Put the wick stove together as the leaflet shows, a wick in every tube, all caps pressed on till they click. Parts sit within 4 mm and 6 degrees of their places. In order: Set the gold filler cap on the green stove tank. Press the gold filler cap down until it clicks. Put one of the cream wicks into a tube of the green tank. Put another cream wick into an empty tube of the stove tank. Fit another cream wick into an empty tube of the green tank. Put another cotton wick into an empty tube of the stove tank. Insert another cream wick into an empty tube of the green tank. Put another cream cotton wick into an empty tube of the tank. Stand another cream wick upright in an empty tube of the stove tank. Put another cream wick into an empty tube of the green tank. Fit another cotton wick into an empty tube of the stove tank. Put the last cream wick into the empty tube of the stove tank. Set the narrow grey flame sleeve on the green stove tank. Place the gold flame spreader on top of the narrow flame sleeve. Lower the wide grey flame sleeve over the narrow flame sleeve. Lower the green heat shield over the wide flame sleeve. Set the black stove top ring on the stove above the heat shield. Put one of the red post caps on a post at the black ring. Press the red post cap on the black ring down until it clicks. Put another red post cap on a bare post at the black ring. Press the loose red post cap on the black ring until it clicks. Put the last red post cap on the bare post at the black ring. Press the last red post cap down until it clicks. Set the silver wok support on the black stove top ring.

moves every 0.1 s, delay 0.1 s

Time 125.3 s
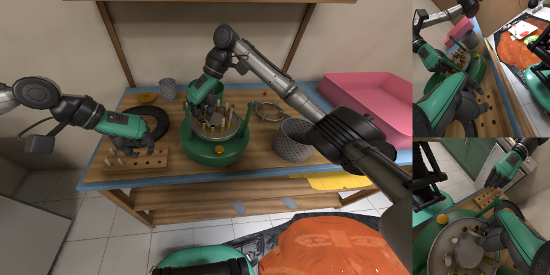C549 R499582341519598501411518459000t515537625i516557626m507544566r490540558l479539553e568556301 L455584309499600500404499472010t515471624i515435625m506456574r490460566l478461560e375532244 E494540

R501499501m500500497r499501498l500501498
R502496501
R502492502
R502488501m500501499r500502499l500501499
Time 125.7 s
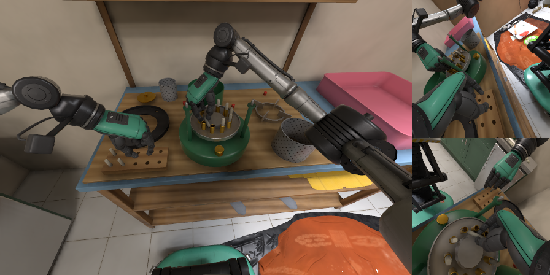C549 R499580341519598501411518459000t515537624i516557626m507544563r490541557l479540551e568555301 L455584309499600500404499472010t515471624i515435625m506456574r490460566l478461560e375532244 E494540

R502485501e500490503
R503485502
R504488502
R503492502
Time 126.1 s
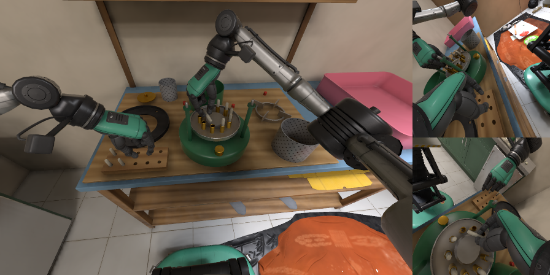C549 R500574341519598501411518459000t515537624i516557626m507545563r490543556l478541551e569552302 L455584309499600500404499472010t515471624i515435625m506456574r490460566l478461560e375532244 E494540

R502495502
hold
R501500501
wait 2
R503496500503500501500
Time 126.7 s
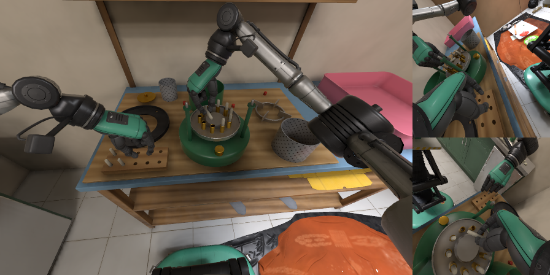C549 R500573341519598501411518459000t515537624i516557626m507545563r490543556l478541551e568551302 L455584309499600500404499472010t515471624i515435625m506456574r490460566l478461560e375532244 E494540

R506491500506500503500
R508487499511501506500
R508487499515501508500
R508487498518500509500
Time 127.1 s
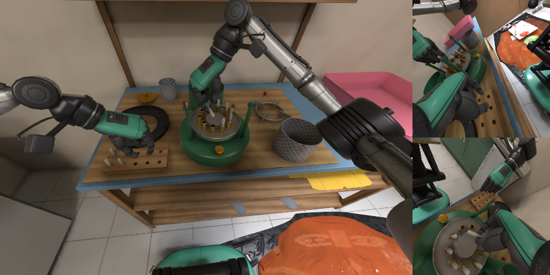C549 R502568341513598515409517462000t515537624i516557626m507545563r490543556l478541551e575552300 L455584309499600500404499472010t515471624i515435625m506456574r490460566l478461560e375532244 E494540

R508488498518500509500
R507489498518500509500
R507490498518500509500
R507491497518500509500
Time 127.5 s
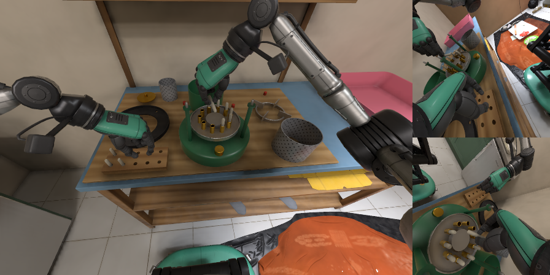C549 R504564341501592539407515466000t515537624i516557626m507545563r490543556l478541551e586555295 L455584309499600500404499472010t515471624i515435625m506456574r490460566l478461560e375532244 E494540

R507492496518501509500
R506495494518501509500
R503499492518500509500
R500504491518500509500
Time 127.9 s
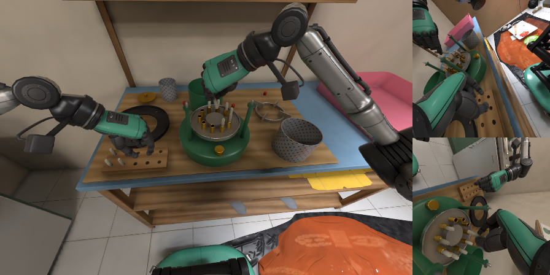C549 R505561340490579561405511471000t515537624i516557626m507545563r490543556l478541551e596559286 L455584309499600500404499472010t515471624i515435625m506456574r490460566l478461560e375532244 E494540

R496507491518500509500
R494510492519500509500e520512474
R493510493519500510500
R493512493518500510500
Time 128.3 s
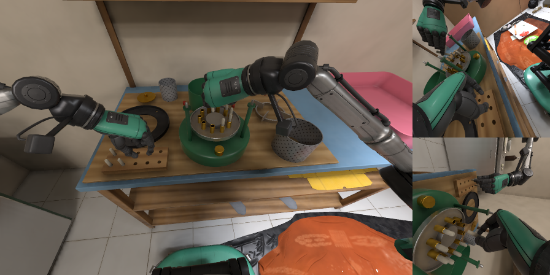C549 R503563337481559579404506473000t515537624i516557626m507545563r490543556l478541551e604564276 L455584309499600500404499472010t515471624i515435625m506456574r490460566l478461560e375532244 E494540

R493512493518500509500
R493514493518500508500
R493515494517500508500
R495515496512500506500
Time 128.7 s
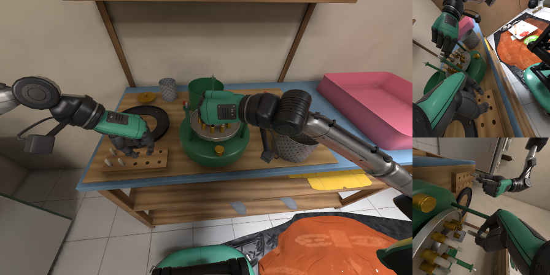C549 R499567334476535590403501474000t515537624i516557626m507545563r490543556l478541551e608571266 L455584309499600500404499472010t515471624i515435625m506456574r490460566l478461560e375532244 E494540

R497513498507500504500
R499508500503500502500
hold
R501501501501500500500
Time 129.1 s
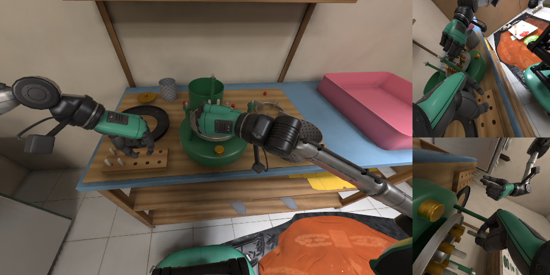C549 R498570333474528592404499474000t515537624i516557626m507545563r490543556l478541551e607575262 L455584309499600500404499472010t515471624i515435625m506456574r490460566l478461560e375532244 E494540

hold
hold
hold
R502503502500500501500
R502505502
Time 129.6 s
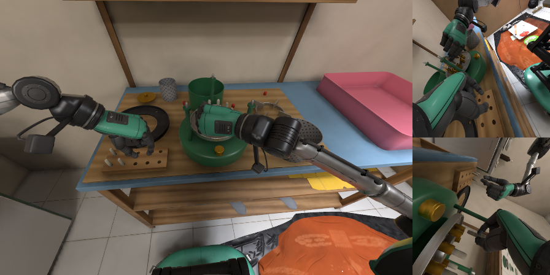C549 R498570333474528593404499474000t515537624i516557626m507545563r490543556l478541551e608575261 L455584309499600500404499472010t515471624i515435625m506456574r490460566l478461560e375532244 E494540

R502507502501500501500t502509498l500501500
R501507501
R501509501
R500509500
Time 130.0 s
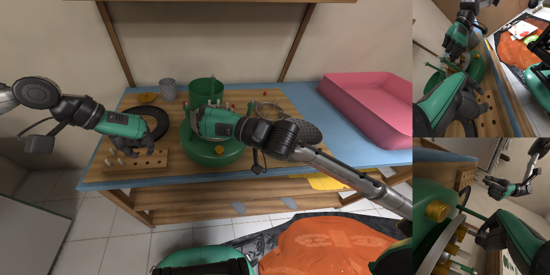C549 R498573334474526593404498474000t515538625i516557626m507545563r490543556l478542551e608576260 L455584309499600500404499472010t515471624i515435625m506456574r490460566l478461560e375532244 E494540

R501510500
R501511501
R501510501
R501507501
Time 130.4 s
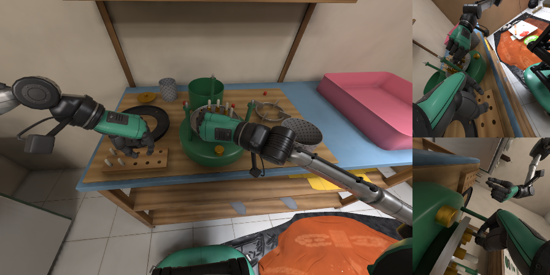C549 R498577334474526593404498474000t515538625i516557626m507545563r490543556l478542551e608577258 L455584309499600500404499472010t515471624i515435625m506456574r490460566l478461560e375532244 E494540

R501505501
hold
hold
hold
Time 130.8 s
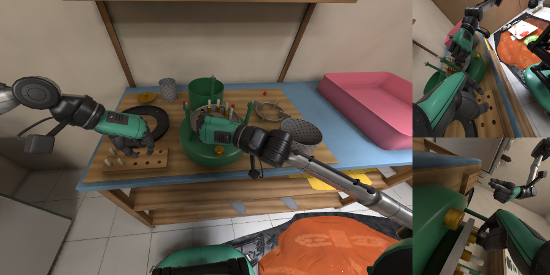C549 R498578334474526593404498474000t515538625i516557626m507545563r490543556l478542551e608577258 L455584309499600500404499472010t515471624i515435625m506456574r490460566l478461560e375532244 E494540

hold
Le500510500
Le500517499
R501501501 Le500519499
Le501518499
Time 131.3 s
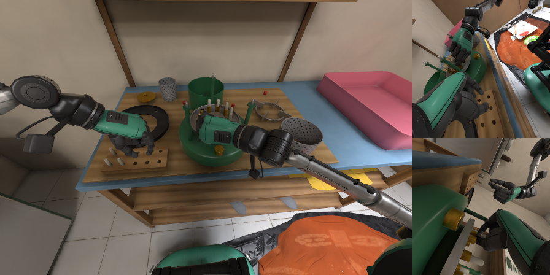C549 R498578334474526593404498474000t515538625i516557626m507545563r490543556l478542551e608577258 L455584309499600500404499472010t515471624i515435625m506456574r490460566l478461560e375537244 E494540

Le502519500
Le502520499
Le503519500
Le504521501
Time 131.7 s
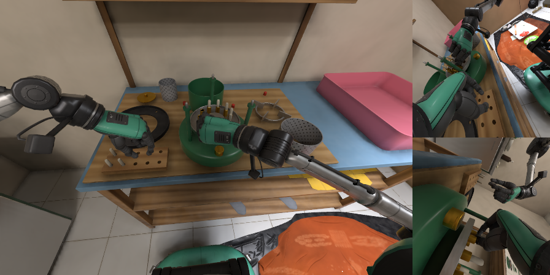C549 R498578334474526593404498474000t515538625i516557626m507545563r490543556l478542551e608577258 L455584309500600500404499472010t515471624i515435625m506456574r490460566l478461560e376545244 E494540

Le505522501
L501500501e506524501
Le508526501
Le510529501
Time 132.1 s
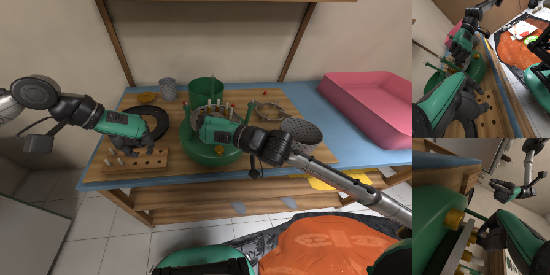C549 R498578333474526593404498474000t515538625i516557626m507545563r490543556l478542551e608577258 L455584309500600499404499472010t515471624i515435625m506456574r490460566l478461560e378554244 E494540

Le513532502
Le516534503
Le519535503
Le516527502
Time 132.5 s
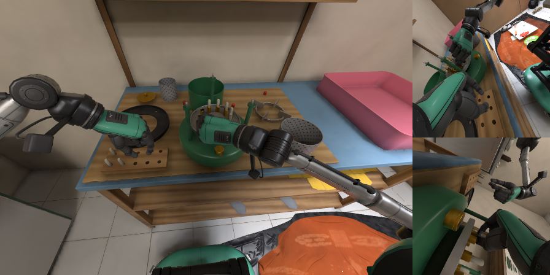C549 R498578333474526593404498474000t515538625i516557626m507545563r490543556l478542551e608577258 L455584308500600499404500472010t515471624i515435625m506456574r490460566l478461560e384568245 E494540

hold
hold
hold
Rt501507498i501492497 L499491502
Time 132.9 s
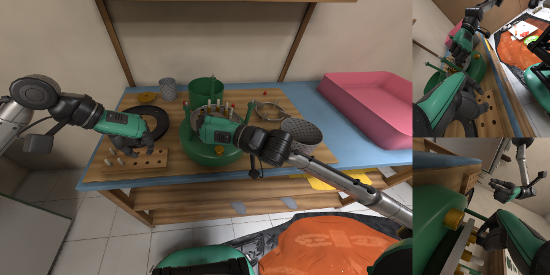C549 R498578334474526593404498474000t515538625i516557626m507545563r490543556l478542551e608577258 L455584308500600499404499472010t515471624i515435625m506456574r490460566l478461560e386571245 E494540

Rt500503499i500497499 L495483502500497500500
Rt500499500i500501500 L484481503500491500500
Rt500499500i500501500 L473487504500486500500
Rt500498500i500502500 L468494505500482500500
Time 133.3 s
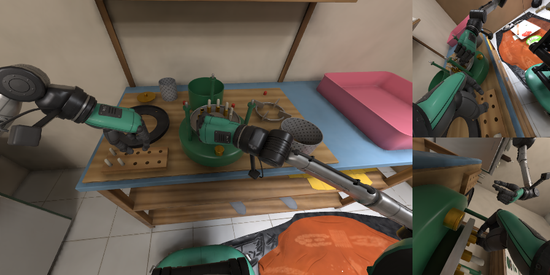C549 R498578333474526593404498474000t515536625i516558626m507545563r490543556l478542551e607577258 L451578309500600499406499465010t515471624i515435625m506456574r490460566l478461560e383567243 E494540

Rt500498500i499502500 L469500505500481500500
Rt500494500i499505500m500500501r500500501l500500501 L472507504500481500500
Rt500494500i499505500m500498504r500498504l501498504 L475514504500481500500
Rt500496499m500499507r500499503l501497504 L481522503500481500500
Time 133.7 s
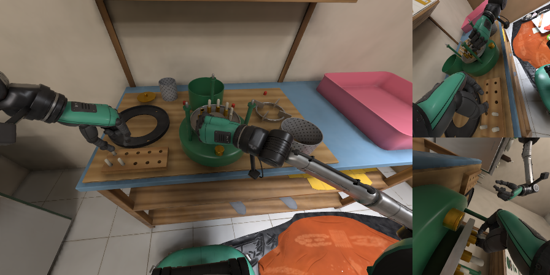C549 R498578334474526593404498474006t515532625i515561626m507545563r490543556l478542551e608577258 L438579311500600500419500442010t515471624i515435625m506456574r490460566l478461560e378562231 E494540

R501499500m500499504r500498506l500499503 L486528502500481500500e497499474
R501493500m500500502r500500504l500500502 L492531502500484500500e500504479
R502485501499501500500m499500502r500500504l500500502 L496530501500489501500
R505475504497502501500r500500502 L499525501500494501500
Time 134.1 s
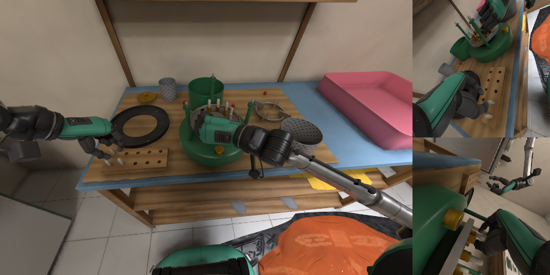C549 R498576333474526593404498474009t515530624i515564626m507543569r490541563l478540555e608576259 L433590311501600500435500424010t515471624i515435625m506456574r490460566l478461560e377563223 E494540

R509469507494504502500m500500502r500500502l500500502 L501518501
R514468510490507503500m500500502 L502511501
R517472512486510503500m500500502r500500502l501500502 L501505501
R518475512484511504500m500500502r500499501
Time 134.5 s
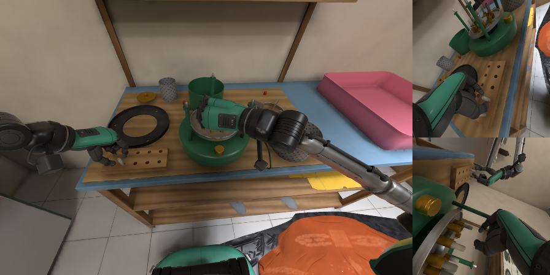C549 R502565336480535591402493481009t515530624i515565626m506543571r490541565l478540558e608572264 L433596311500600500438500422010t515471624i515435625m506456574r490460566l478461560e378564221 E494540

R517477512483511504500m500500502r500499501
R516478512483511504500m500500502l500499501 L501500501
R516479512484511504500m500501502
R515480511484511505500
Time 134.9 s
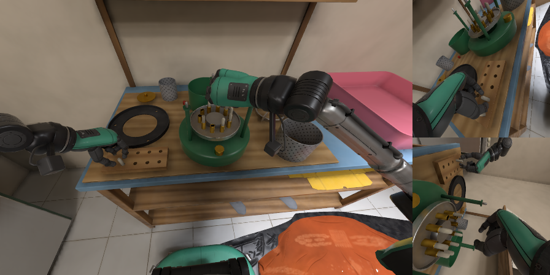C549 R509557340491555583401486498009t515530624i515565626m506543573r490540566l479539559e605569271 L433596311500600500438500422010t515471624i515435625m506456574r490460566l478461560e378564221 E494540

R515480511484511505500
R515481511484511504500
R515481511484511504500
R515482511484511504500
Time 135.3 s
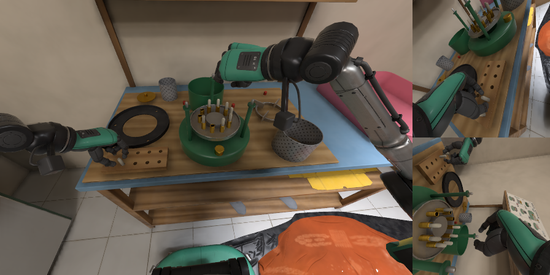C549 R515549344499571570403482517009t515530624i515564626m507544574r490540566l478539559e601565279 L433596311500600500438500422010t515471624i515435625m506456574r490460566l478461560e378564221 E494540

R515482512484510504500
R515482512484510504500
R516483512484511504500
R517483512484511504500
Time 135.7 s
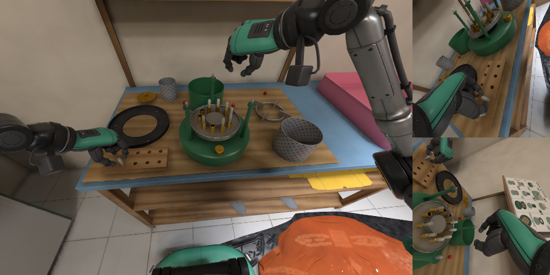C549 R521543347503585552408482535009t515530624i515564626m507544574r490540566l478539559e597559286 L433596311500600500438500422010t515471624i515435625m506456574r490460566l478461560e378564221 E494540

R518484513484511504500
R519485514484511504500
R520487515484511504500
R522493516484511504500
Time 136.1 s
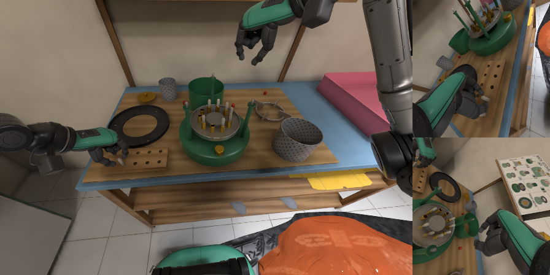C549 R528537351505595531415488552009t515530624i515564626m507544574r490540566l478539559e594552291 L433596311500600500438500422010t515471624i515435625m506456574r490460566l478461560e378564221 E494540

R523500516484510504500
R519512514485510504500
R513520510486510503500
R507522506489508502500
